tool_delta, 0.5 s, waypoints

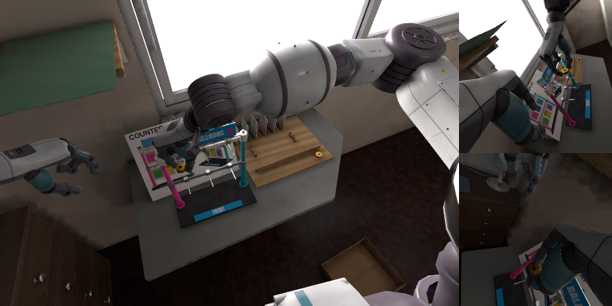R -160 503 382, 1 100 -1, -93 1 36, 11, tips 22 37 153, 24 80 154, 9 56 79. L -375 446 305, 11 98 17, -54 20 -82, 20, tips 22 -30 153, 23 -86 155, 8 -54 93. Base. Camera 865, -4 77 64, 100 5 0

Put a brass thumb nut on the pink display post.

R474595492499500509489t501511497i501490497m500500500 L500500500500500500501t500500500i500500500m500500500 B500500500
